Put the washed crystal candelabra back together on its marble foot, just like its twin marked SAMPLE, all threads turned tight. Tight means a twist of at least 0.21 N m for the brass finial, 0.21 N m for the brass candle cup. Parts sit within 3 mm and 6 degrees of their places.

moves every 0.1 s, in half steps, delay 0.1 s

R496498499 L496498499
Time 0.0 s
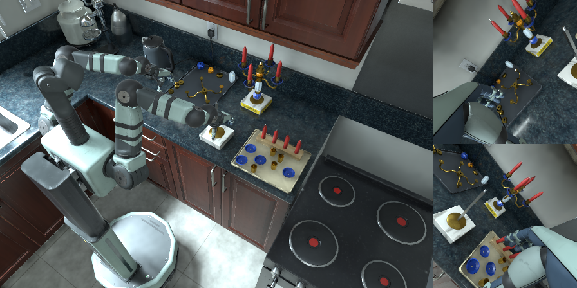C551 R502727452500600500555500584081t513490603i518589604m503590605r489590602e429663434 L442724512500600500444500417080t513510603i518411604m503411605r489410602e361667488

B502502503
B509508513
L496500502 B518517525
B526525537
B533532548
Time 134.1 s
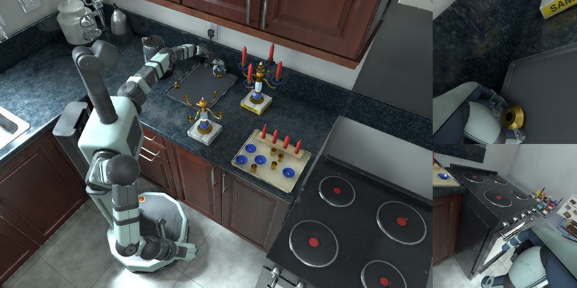C551 R475767347510591540597500476032t513509604i512570605m505537562r491534555e433674368 L503797625502600491404500472023t513486605i513436606m505464562r492466555e436726572

Lt501485497i502516497m500500497
Lr500500498
Lm500500497r500500498
Lr500500498
hold
Lm500500498r500500498
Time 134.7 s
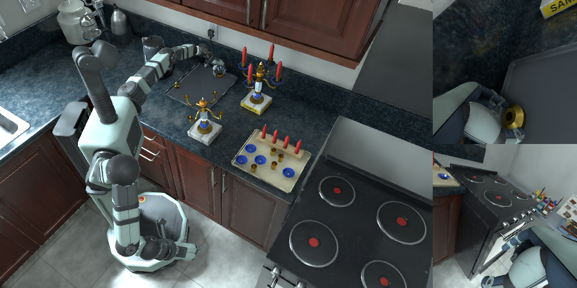C551 R475767347510591540597500476032t513509604i512570605m505537562r491534555e433674368 L503798625503600491404500472022t513484604i513437606m506463556r492466551e436726572

hold
L498494496
L498488496m500499498r500499498
L499480497
L500468496
L503446485
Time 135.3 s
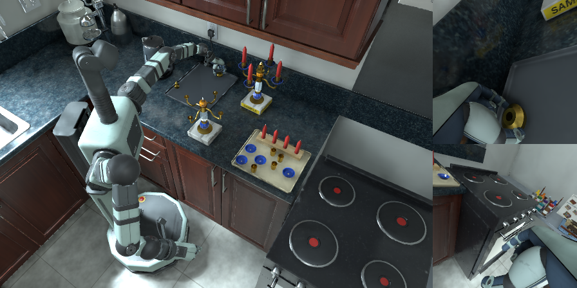C551 R475767348510591540597500476032t513509604i512570605m505537562r491534555e433674368 L503795625502600491404500472022t513485604i514437606m506462553r492465548e436725572

L503424473501502498500
L496416455501506498500
L487420439500512500500
L475432424499520502500
L468442413499526502500
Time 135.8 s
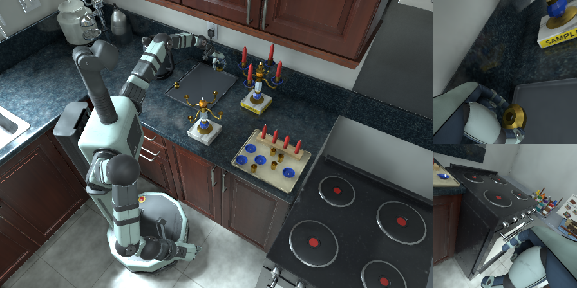C551 R475767347510591540597500476032t513509604i512570605m505537562r491534555e433674368 L502777614502600491402501478022t512485604i514437606m506462553r492465547e434704567

L466448409500528500500
L466448409500528500500
L467448407499528502500e501432443
L468448406499528502500e516440434
L469450404499528502500t503485497i501515496r500499499e519448429
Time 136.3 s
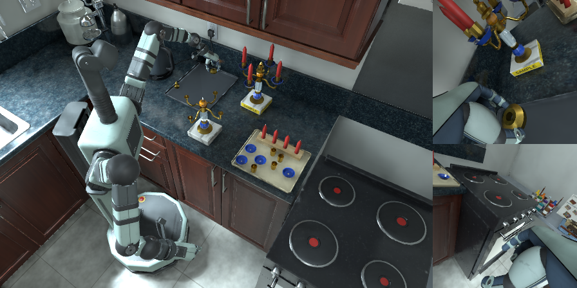C551 R475767348510591540597500476032t513509604i512570605m505537562r491534555e433674368 L493763591500600491400500502022t512485604i514437606m506462553r492465547e430682555

L469450404499530502500e515454429
L468448406499530502500e516460427
L468448406499530502500e518464424
L466452405499530502500e513468425
L467452403499530502500e499468428
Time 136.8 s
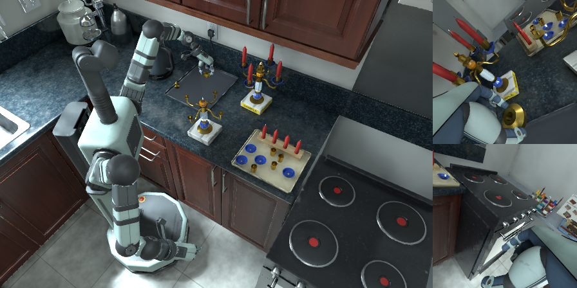C551 R475767347510591540597500476032t513509604i512570605m505537562r491534555e433674368 L484750567498600492404500527022t514485604i513438605m506462553r492464547e434669536

L471452405499528502500
L473452406499528502500t500485497i501514497
L478456405499530502500
L485460405499530502500
L495464404499528502500e474486448
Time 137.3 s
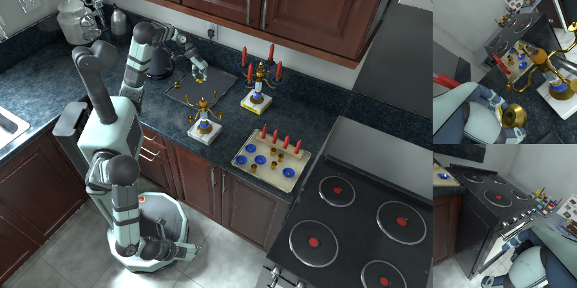C551 R475767347510591540597500476032t513509604i512570605m505537562r491534555e433674368 L478738542495600493414500550022t514485604i512438605m506462553r492464547e430661517

L505466403497528501500
L512472403498528499500
L520476403498526499500
L526480400500526500500e497500465
L532482399500528500500e498500477
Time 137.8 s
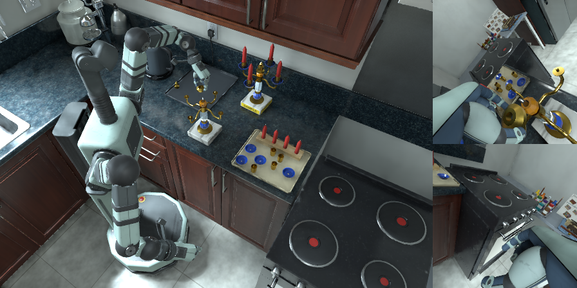C551 R475767347510591540597500476032t513509604i512570605m505537562r491534555e433674368 L481730516493600494429500570022t514485604i512438605m506462553r492464547e425658503

L535482399498528499500e504502483
L535482399498526499500e506502494
L533482400498526499500t499485497i502515497e514504497
L532480402498526499500
L533482400498528499500e533512497
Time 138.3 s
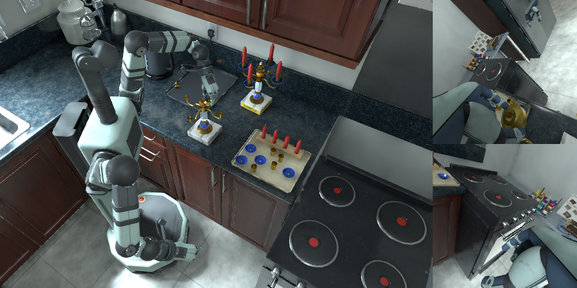C551 R475767347510591540597500476032t513509604i512570605m505537562r491534555e433674368 L490726489492600496449499586022t513485604i512437605m506462553r492464547e425659498

L533484400497528501500e539514506
L535482401498526499500e546520503
L534482403498526499500
L530484410498524499500
L525486421498522499500
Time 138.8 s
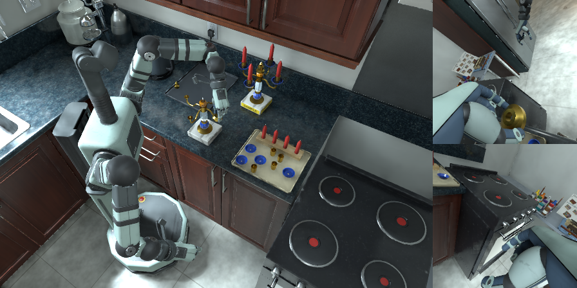C551 R475767347510591540597500476032t513509604i512570605m505537562r491534555e433674368 L500721462491600498472499596022t512485604i513437605m506462553r492464547e436663498

L515490443498516499500e544524509
L508492465498510499500
L503494488
hold
hold
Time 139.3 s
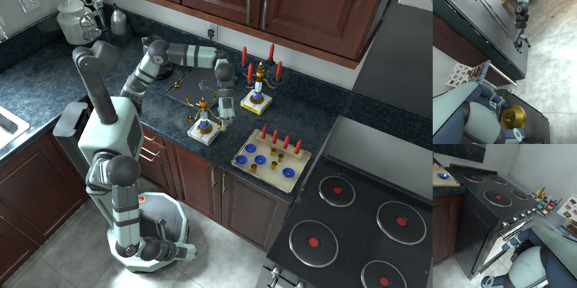C551 R475767347510591540597500476032t513509604i512570605m505537562r491534555e433674368 L504719451491600499482500598022t512485604i513437605m506462553r492464547e445668498

hold
hold
Lt502485497
L497500505
L495500508
L496500507
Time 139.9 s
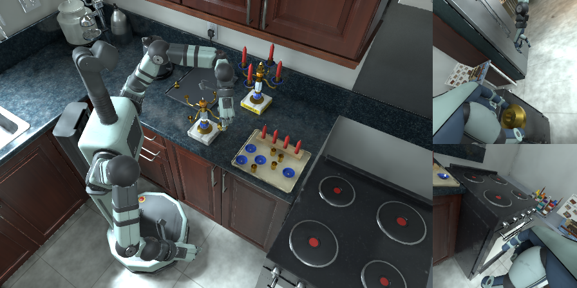C551 R475767347510591540597500476032t513509604i512570605m505537562r491534555e433674368 L503720451491600499482500598022t512485604i513437605m506462553r492464547e445668498

hold
L498500503
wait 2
B499499504
B498498513
B496497525
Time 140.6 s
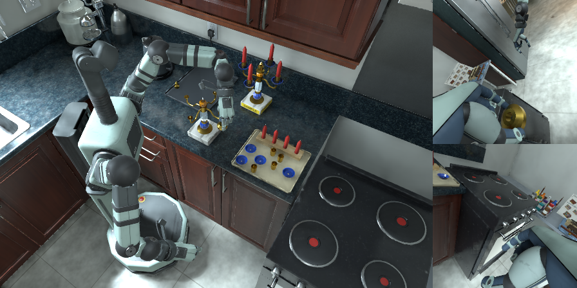C551 R476767347510591540597500476032t513509604i512570605m505537562r491534555e433674368 L503720452491600498481500598022t512485604i513437605m506462553r492464547e444668498

B494496537
B493494548
B492493557
B490492564
B489491570
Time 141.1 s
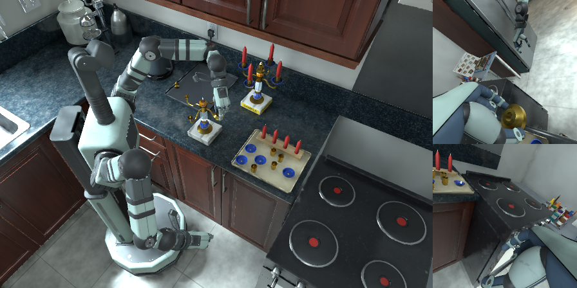C551 R487767360504591541600500490032t513509604i512570605m505537562r491534555e442674374 L499720467491600497467500594022t512485604i513437605m506462553r492464547e434668505

B488490576
B488490579
B488490580
B488490580
B488490579
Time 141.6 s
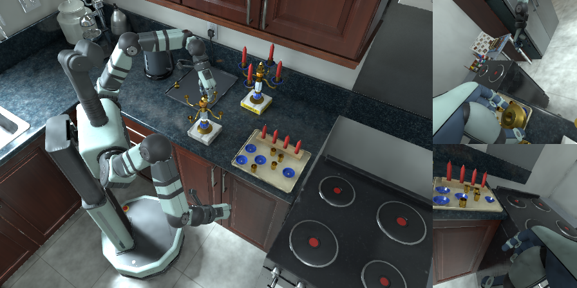C551 R502767387492591541598500518032t513509604i512570605m505537562r491534555e455674388 L485720494493600495443500582022t512485604i513437605m506462553r492464547e412668512

B489491575
B490491569
B490492562
B491493553
B493495544
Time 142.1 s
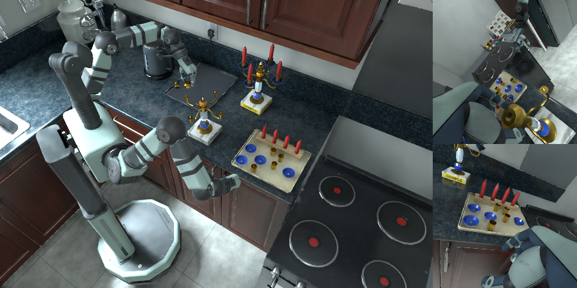C551 R510767417482591537590500543032t513509604i512570605m505537562r491534555e464674405 L465720515494600493423500564022t512485604i513437605m506462553r492464547e389668513

B495496533
B497497522
B499499510
hold
hold
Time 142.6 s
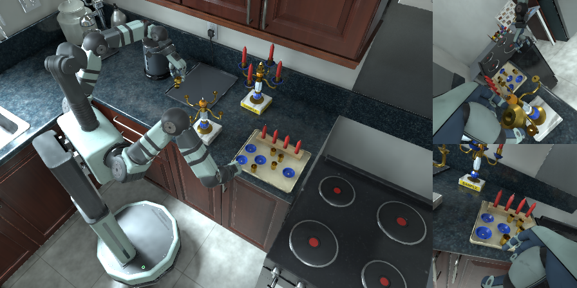C551 R510767429478591535585500553032t513509604i512570605m505537562r491534555e466674413 L455720522495600492416500555022t512485604i513437605m506462553r492464547e380668512

hold
hold
L507502496
L525508493
L553516488
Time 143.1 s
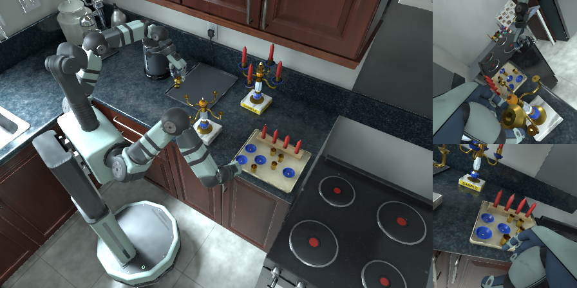C551 R510767429478591535585500553032t513509604i512570605m505537562r491534555e466674413 L456720522495600493417500555022t512485604i513437605m506462553r492464547e381669512

L574524483
L584526481
L584526479
L576522481
L564520483
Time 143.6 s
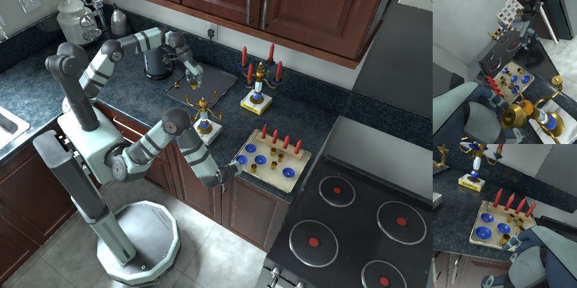C551 R511767429478591535585500553032t513509604i512570605m505537562r491534555e466674413 L475726517494600493417499555022t512485604i513437605m506462553r492464547e394682517

L545514489
L525508493
L507500496
hold
hold
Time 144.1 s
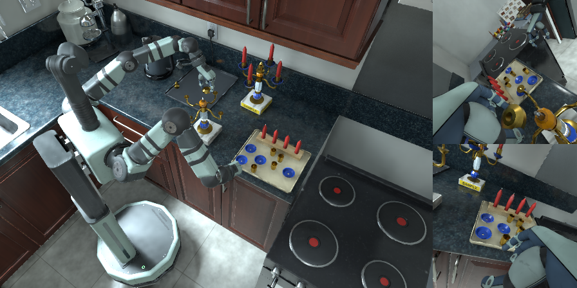C551 R511767429478591535585500553032t513509604i512570605m505537562r491534555e466674413 L487730515495600493417500555022t512485604i513437605m506462553r492464547e403695519

L496500499
hold
hold
L488504492
L481508485
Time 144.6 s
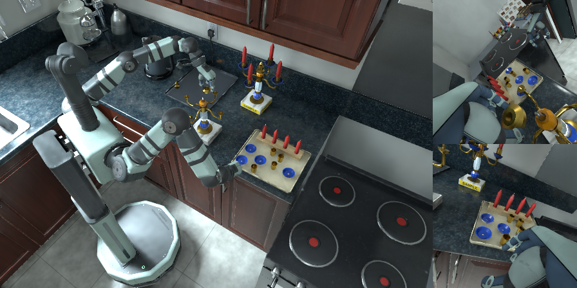C551 R511767429478591535585500553032t513509604i512570605m505537562r491534555e466674413 L487730515495600493417500555022t512485604i513437605m506462553r492464547e404695519

L473510479
L471514477
L476512480
L484508489
L491506496
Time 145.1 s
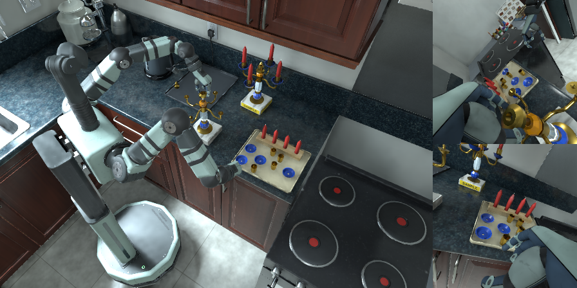C551 R510767429478591535585500553032t513509604i512570605m505537562r491534555e466674413 L482733510495600493416500555022t512485604i513437605m506462553r492464547e400685513

L494510499
L496512501
L496514499
L496516499
L496516499t503485497
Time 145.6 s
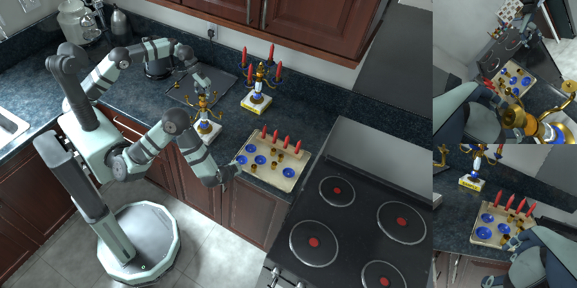C551 R511767429478591535585500553032t513509604i512570605m505537562r491534555e466674413 L482736510495600493416500555022t512485604i513437605m506462553r492464547e400685511

L496516501
L496516501
L494512499
L494508499
hold
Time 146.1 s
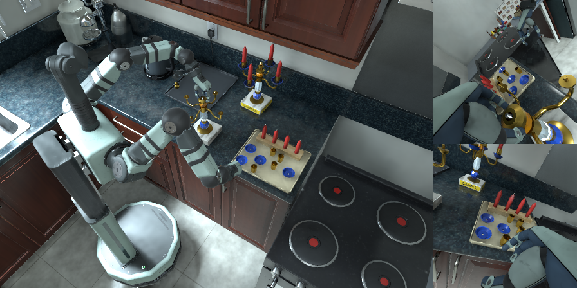C551 R511767429478591535585500553032t513509604i512570605m505537562r491534555e466674413 L482740510495600492416500555022t514485604i513437605m506462553r492464547e401685510

hold
hold
E498500
Lt501485497 E482499
E452497
E417496
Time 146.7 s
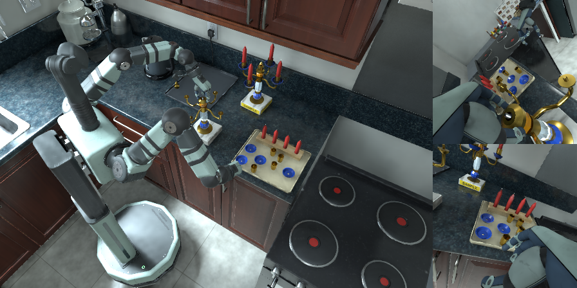C551 R511767429478591535585500553032t513509604i512570605m505537562r491534555e466674413 L482741510495600493416500555022t513484604i512437605m506462553r492464547e401685510

E388495
E375495
E378495
L494500499 E399495
E434497
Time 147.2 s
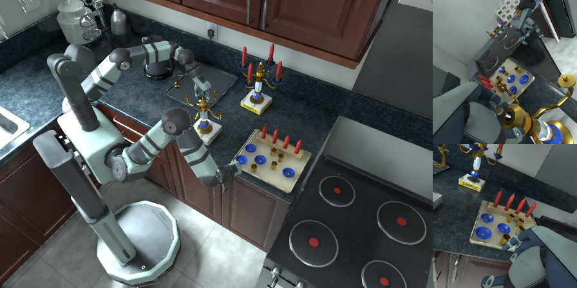C551 R511767429478591535585500553032t513509604i512570605m505537562r491534555e466674413 L482741510495600493416500555022t513484604i512437605m506462553r492464547e401685510

hold
hold
hold
hold
hold
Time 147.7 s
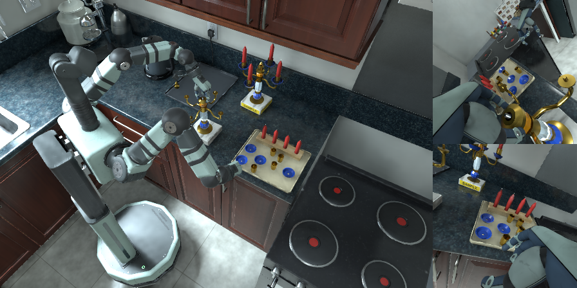C551 R511767429478591535585500553032t513509604i512570605m505537562r491534555e466674413 L482741510495600493416500555022t513484604i512437605m506462553r492464547e401685510

hold
Lt500488498i501513498
Lt500495499i501506499
Lt500501500i501500500
Li501500500
Lt501501500i500499500
hold
Lt501502500i500498500
Lt500506500i500495500m500500502r500501502
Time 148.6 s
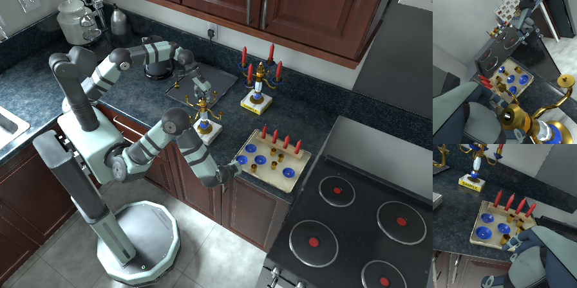C551 R510767429478591535585500553032t513509604i512570605m505537562r491534555e466674413 L481741510495600493416500555025t513486604i512434605m506462553r492464547e401685510

Lt500509500i500491500m500500505r500502505
Lt499508500m500501506r500502506
Lm500501506r500501505
Lr500500504
Lt500501500m500500503
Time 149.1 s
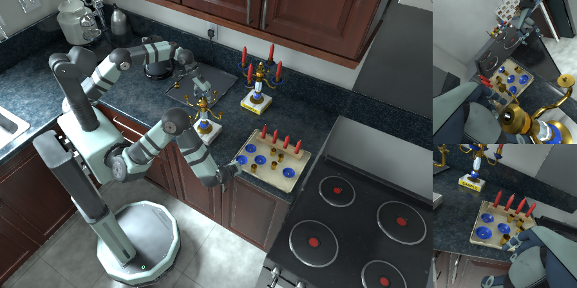C551 R510767429478591535585500553032t513509604i512570605m505537562r491534555e466674413 L481741510495600493416500555038t513496604i512425605m506464560r492466553e401685510

Lr500500502
hold
L497490501
L496480502
L497462505
L494450508500498500500
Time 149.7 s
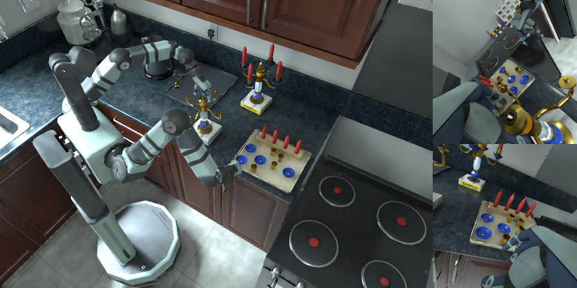C551 R511767429478591535585500553032t513509604i512570605m505537562r491534555e466674413 L482739510495600493416500555039t513496604i512425605m506463562r492466556e401685511

L482464534500488500500
L465490563503474499500
L451506585503466499500
L446514591503464499500
L448518593503462499500
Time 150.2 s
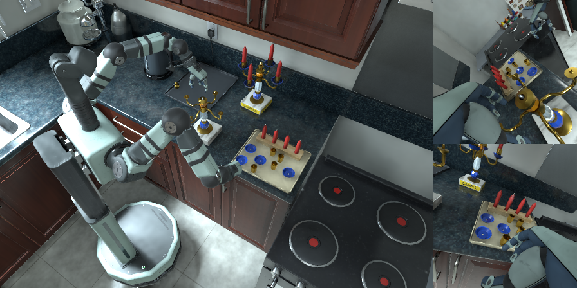C551 R511767429478591535585500553032t513509604i512570605m505537562r491534555e466674413 L476733522496600493409499541039t513496604i512425605m506463562r492466556e395679512

L449520594503462499500
L451522592504462501500e489492502
L450528589504464501500e495498504
L451534585504464501500
L452540583503462499500
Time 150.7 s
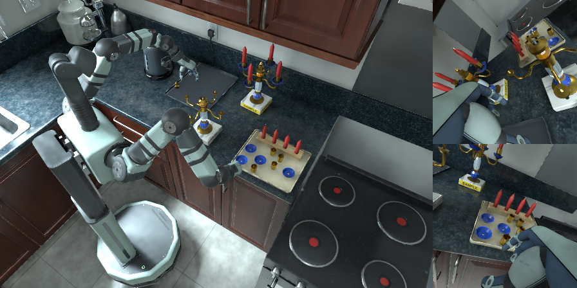C551 R510767429478591535585500553032t513509604i512570605m505537562r491534555e466674413 L464739546498600494400499508039t513496604i512425605m506463562r492466556e390674512

L454546583503462499500
L457552579502462501500
L456558577503462502500
L457564575504462501500
L459566572504462501500
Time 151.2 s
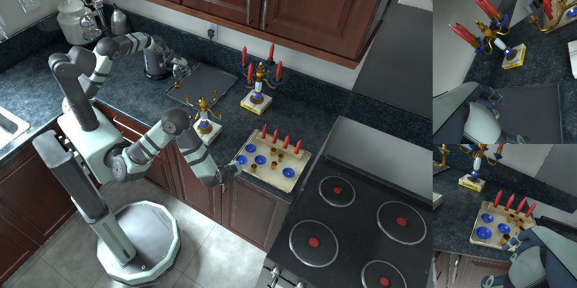C551 R510767429478591535585500553032t513509604i512570605m505537562r491534555e466674413 L453752568499600496404498473039t513496604i512425605m506463562r492466556e390677516

L459568572503462499500
L459568572503462499500
L459568572504464501500
L460564567504466501500
L464556560503468499500
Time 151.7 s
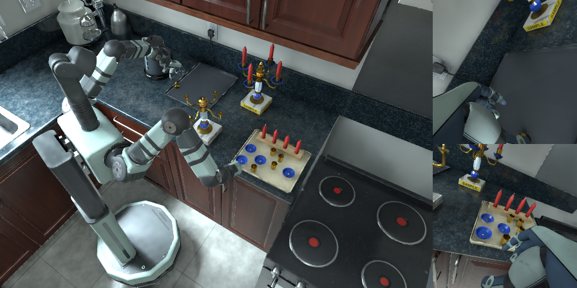C551 R510767429478591535585500553032t513509604i512570605m505537562r491534555e466674413 L442772589499600499420499440039t513496604i512425605m506463562r492466556e393687526

L474540545503476499500
L481526528503484499500
L489512512
L495504504
hold
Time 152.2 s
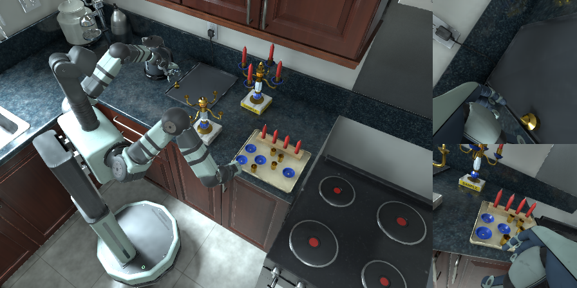C551 R510767429478591535585500553032t513509604i512570605m505537562r491534555e466674413 L437781598500600500431500428039t513496604i512425605m506463562r492466556e394691529

L498498499500498500500
hold
hold
hold
hold
L497508501t500497500i500503500
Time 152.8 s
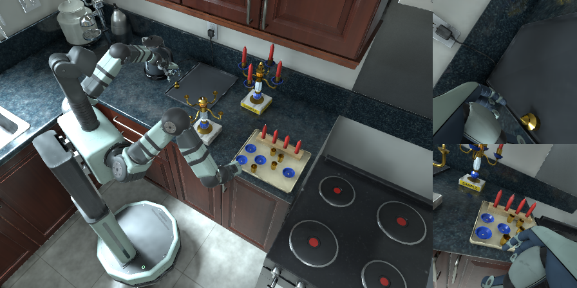C551 R510767429478591535585500553032t513509604i512570605m505537562r491534555e466674413 L437781598500600500432500427039t513496604i512425605m506463562r492466556e394692529

L499518502t500495500i500505500
L501532506t500495500i500505500
L503542507t500496500i500505500
L501542506t500499500i500502500
L499538502t500494500i500507500m500500499r500500499
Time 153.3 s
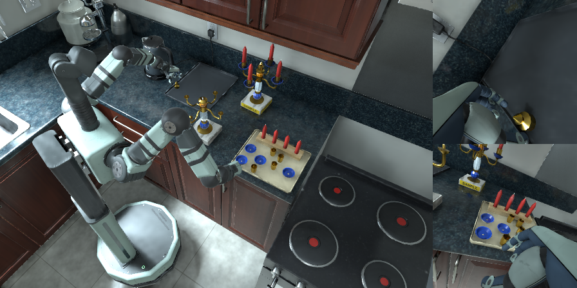C551 R510767429478591535585500553032t513509604i512570605m505537562r491534555e466674413 L438788599500600500432500427031t513491604i512431605m506463562r492466556e395696532

L498532499t500498500i500501500m499500500r500501500
L497528498t500496500i500503500r500501500
L496520499t500501500i500498500m500500501
L497512501i500498500
Lr500499500
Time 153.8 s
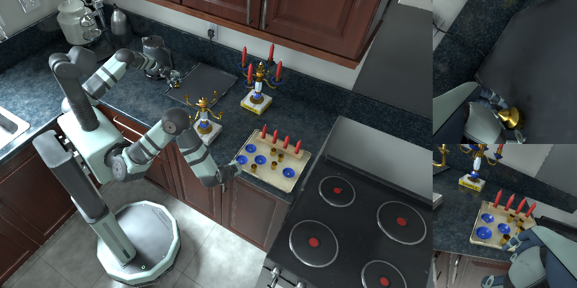C551 R510767429478591535585500553032t513509604i512570605m505537562r491534555e466674413 L438795599500600500432500427026t513488604i512434605m505464562r492467555e396702534

hold
hold
R496494509499494497500t500497500i500504500 L501500498t500496500i500504500
R491488521496488495500t500493500i500507500 L502502497t500495500i500505500
R486480539494478491500t500490500i500510500 Lt500495500i500505500
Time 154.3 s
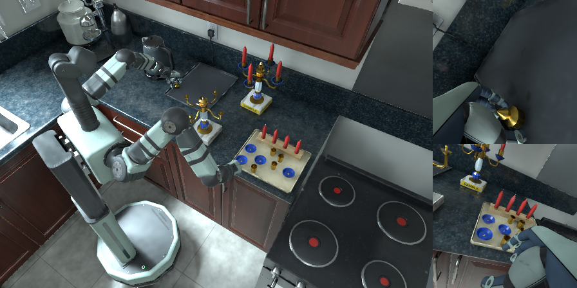C551 R510766430478591534583499555035t513507605i512572605m505537562r491534555e466674413 L438796599500600500432500427025t513487604i512435605m505464562r492466555e396702534

R482472553493472488500t500489500i500510500 L498500499t500496500i500505500
R482468560493468486500t500489499i500510499 Lt500496500i500505500
R481468562493466486500t500491498i501508498 Lt500496500i500506500
R479468560492464487500t500494499 Lt500496500i500500499
R480468559492466487500i500503499 Lt500496500i500499500
